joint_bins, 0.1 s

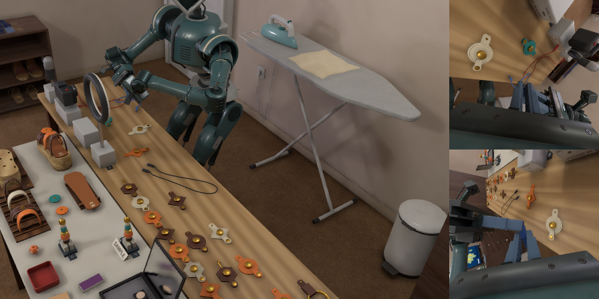R joints 45 20 -44 111 74 -73 48, 413 68 170, 4 81 -58, 32 -56 -76, 12. L joints 77 54 -76 111 -70 60 -108, 431 91 172, 1 -69 -72, 38 -67 64, 7. Torso joints 360. Base. Camera 1174 1758 1211, -49 -64 -59, -81 58 5

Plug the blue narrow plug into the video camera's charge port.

128 128 128 128 128 128 128 1 127 128 128 128 129 127 127 55 128 128 128 128
